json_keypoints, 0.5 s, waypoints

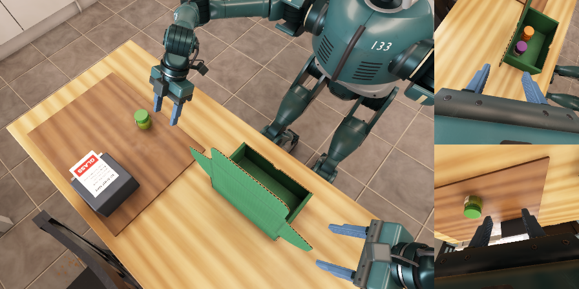R 578 -279 119, 46 -1 -89, 3 100 0, 56. L 610 220 192, 14 -61 -78, -98 -22 0, 62. Base. Camera 786 123 741, -32 -33 -89, -66 75 -4
{"right": {"points": [523.6, -277.0, 226.0, 577.0, -316.7, 119.1, 579.6, -240.5, 119.3]}, "left": {"points": [594.0, 292.8, 285.5, 570.5, 211.0, 191.6, 650.2, 228.8, 191.6]}, "base": [0.0, 0.0, 0.000]}

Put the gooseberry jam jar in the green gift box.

{"right": {"points": [531.7, -371.0, 217.1, 581.0, -410.6, 108.2, 583.6, -334.4, 108.4]}, "left": {"points": [594.0, 292.9, 285.4, 570.5, 211.1, 191.5, 650.2, 228.9, 191.5]}, "base": [-0.1, -0.1, 0.000]}
